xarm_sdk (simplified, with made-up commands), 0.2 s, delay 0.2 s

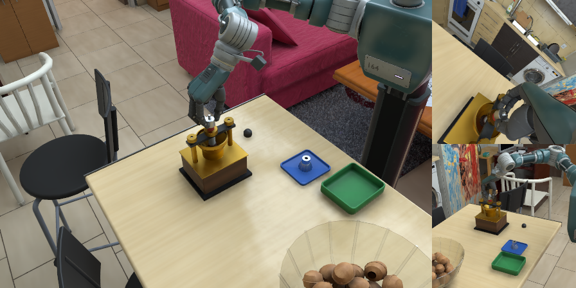R 567 -182 196, -1 -1 -100, 99 -13 -1, 17, tips 15 30 124, 24 62 125, 6 62 125, -10 40 60, -21 40 54. Camera 1013 424 796, -45 -59 -67, -76 65 -7
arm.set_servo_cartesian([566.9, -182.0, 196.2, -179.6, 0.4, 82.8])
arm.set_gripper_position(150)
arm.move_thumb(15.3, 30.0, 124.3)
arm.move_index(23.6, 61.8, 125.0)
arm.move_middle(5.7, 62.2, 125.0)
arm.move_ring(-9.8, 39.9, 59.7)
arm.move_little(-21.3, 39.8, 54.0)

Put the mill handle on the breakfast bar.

arm.set_servo_cartesian([567.4, -181.9, 229.4, -179.6, 0.5, 82.8])
arm.set_gripper_position(18)
arm.move_thumb(15.3, 44.1, 120.3)
arm.move_index(22.8, 54.8, 122.4)
arm.move_middle(5.8, 54.6, 121.6)
arm.move_ring(-9.8, 41.3, 57.0)
arm.move_little(-21.4, 41.2, 51.2)
